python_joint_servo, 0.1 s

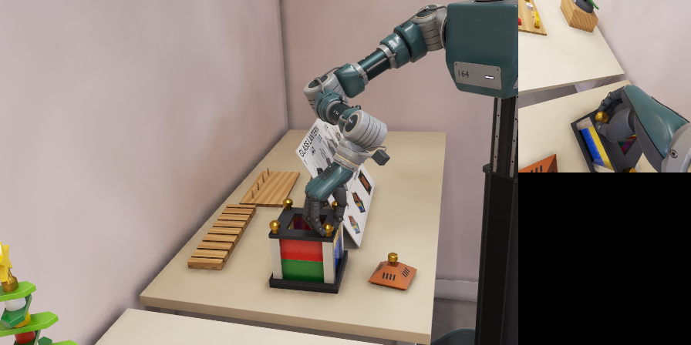R joints 64 19 -81 92 29 -86 85, 584 28 159, -1 1 -100, 97 -22 -1, 17, tips 15 32 124, 24 64 125, 7 63 124, -10 43 56, -22 41 51. Torso joints 823. Base. Camera 1222 892 714, -45 -81 -36, -85 51 -9
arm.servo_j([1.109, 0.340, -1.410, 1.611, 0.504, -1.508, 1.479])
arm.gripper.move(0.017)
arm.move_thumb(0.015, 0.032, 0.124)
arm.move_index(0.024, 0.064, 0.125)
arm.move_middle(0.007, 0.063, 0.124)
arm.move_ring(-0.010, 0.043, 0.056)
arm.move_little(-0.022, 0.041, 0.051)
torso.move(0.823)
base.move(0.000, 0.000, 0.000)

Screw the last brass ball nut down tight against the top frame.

arm.servo_j([1.089, 0.179, -1.359, 1.445, 0.458, -1.808, 1.823])
arm.gripper.move(0.002)
arm.move_thumb(0.018, 0.053, 0.116)
arm.move_index(0.022, 0.055, 0.122)
arm.move_middle(0.006, 0.054, 0.121)
arm.move_little(-0.021, 0.041, 0.051)
